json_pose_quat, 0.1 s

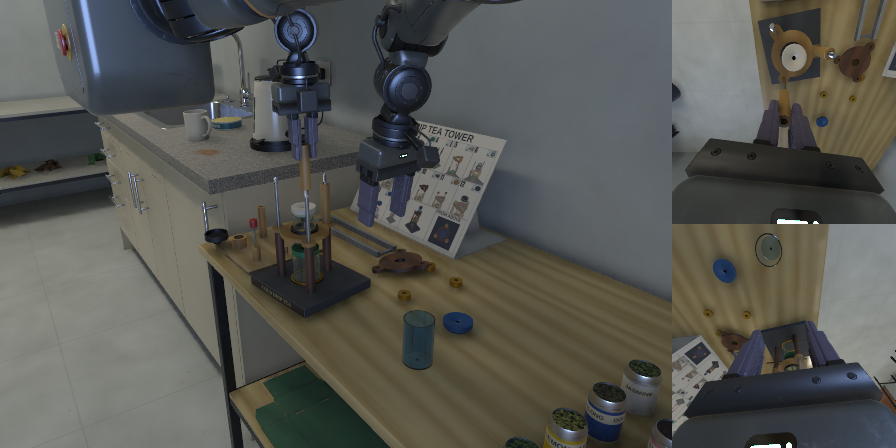R 295 -257 1009, -2 17 -98, -100 -8 1, 58. L 262 -65 1075, 0 -1 -100, 98 -20 1, 18. Base. Camera -192 -880 1312, 50 78 -38, 84 -55 -2
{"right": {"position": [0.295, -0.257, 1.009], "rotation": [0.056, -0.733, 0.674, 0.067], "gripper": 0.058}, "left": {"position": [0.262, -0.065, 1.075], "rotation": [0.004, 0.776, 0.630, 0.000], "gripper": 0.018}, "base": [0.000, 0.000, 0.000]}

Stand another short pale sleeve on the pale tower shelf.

{"left": {"position": [0.262, -0.065, 1.070], "gripper": 0.010}}
